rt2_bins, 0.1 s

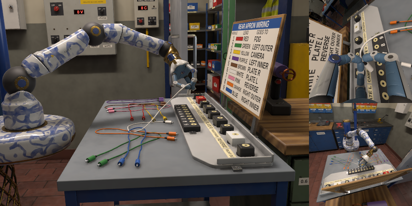R 707 46 1003, 34 -76 -56, -47 38 -80, 3, tips 0 -5 133, 12 7 133, -8 5 133. Base. Camera 513 -1078 1203, 4 97 -22, 100 -4 -3

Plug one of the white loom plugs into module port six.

0 130 121 120 125 129 130 255 128 128 128 128 128 128 128 128 128 128 128 128
